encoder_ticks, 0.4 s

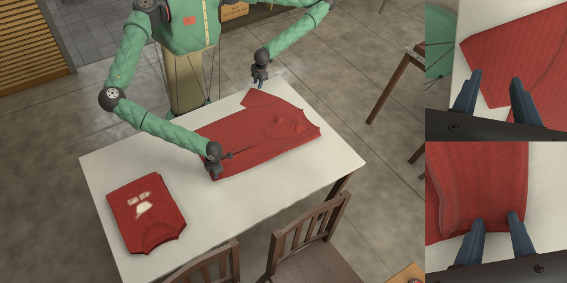R joints 80 42 -104 88 -97 69 -43, 833 -250 17, 0 0 -100, 100 3 0, 30. L joints 81 62 -109 140 68 -77 -8, 456 236 99, -3 0 -100, 100 3 -3, 37. Torso joints 727. Base. Camera 1572 -616 1430, -53 26 -81, 46 89 -1
2960,2522,862,3048,943,2829,1556,30,2975,2759,806,3643,2819,1173,1962,37,727,0,0,2048

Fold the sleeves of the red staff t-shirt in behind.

2955,2500,869,3002,954,2830,1531,30,2934,2762,787,3657,2744,1190,1993,37,726,0,0,2048
